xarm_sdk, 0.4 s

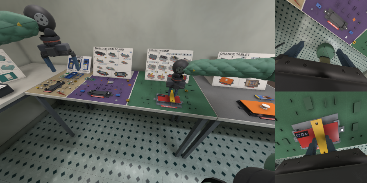R 603 -347 61, 0 1 -100, -35 -94 -1, 30. L 670 284 278, 0 0 -100, 0 -100 0, 110. Base. Camera 146 -16 485, 78 -14 -62, -17 -98 0
right.set_servo_cartesian([603.0, -347.2, 60.9, -179.7, 0.1, -20.3])
right.set_gripper_position(228)
left.set_servo_cartesian([669.8, 283.9, 278.3, -179.9, 0.1, 0.0])
left.set_gripper_position(850)
base.move(0.0, 0.0, 0.0)

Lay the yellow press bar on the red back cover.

right.set_servo_cartesian([603.3, -345.6, 61.4, -179.7, 0.1, -20.3])
right.set_gripper_position(201)
left.set_servo_cartesian([669.8, 283.9, 278.2, -179.9, 0.1, 0.0])
